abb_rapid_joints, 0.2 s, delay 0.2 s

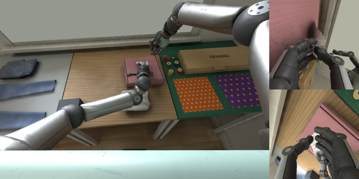R joints 99 15 -127 53 -39 27 -85, 771 -126 173, 27 30 -92, -61 -69 -40, 2, tips 0 -11 145, 23 9 147, 0 9 147, -23 10 147. L joints 38 8 -77 83 45 -57 -144, 673 -61 120, 90 -7 -44, 44 2 90, 0, tips 0 6 144, 23 -1 144, 0 -7 147, -23 -1 144. Torso joints 750. Base. Head 0 57. Camera 126 -1 703, 54 0 -84, 0 -100 0
T_ROB_R: MoveAbsJ [99.0,15.0,-127.3,53.4,-39.1,27.2,-84.9], vmax, fine, tool0;
T_ROB_R: g_MoveTo 2.3;
T_ROB_R: Set_thumb [0.0,-10.7,144.7];
T_ROB_R: Set_index [23.0,9.4,146.8];
T_ROB_R: Set_middle [0.0,9.3,146.7];
T_ROB_R: Set_ring [-23.0,9.5,146.8];
T_ROB_L: MoveAbsJ [38.2,7.9,-77.4,83.0,44.8,-56.7,-143.6], vmax, fine, tool0;
T_ROB_L: g_MoveTo 0.0;
T_ROB_L: Set_thumb [0.0,6.3,144.4];
T_ROB_L: Set_index [23.0,-1.2,144.2];
T_ROB_L: Set_middle [0.0,-6.6,146.5];
T_ROB_L: Set_ring [-23.0,-1.4,143.9];
Set_torso [749.9];
Set_base [0.0,0.0,0.0];
Set_head [-0.1,57.2];

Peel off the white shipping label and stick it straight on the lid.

T_ROB_R: g_MoveTo 3.1;
T_ROB_R: Set_thumb [0.0,-11.6,145.1];
T_ROB_R: Set_index [23.0,9.4,146.0];
T_ROB_R: Set_middle [0.0,9.2,146.8];
T_ROB_R: Set_ring [-23.0,9.9,147.0];
T_ROB_L: MoveAbsJ [36.6,8.0,-75.3,82.7,41.1,-56.1,-141.6], vmax, fine, tool0;
T_ROB_L: Set_thumb [0.0,0.1,141.9];
T_ROB_L: Set_index [23.0,-1.4,144.0];
T_ROB_L: Set_middle [0.0,8.2,138.7];
T_ROB_L: Set_ring [-23.0,-1.2,143.9];
Set_base [0.0,0.1,0.0];
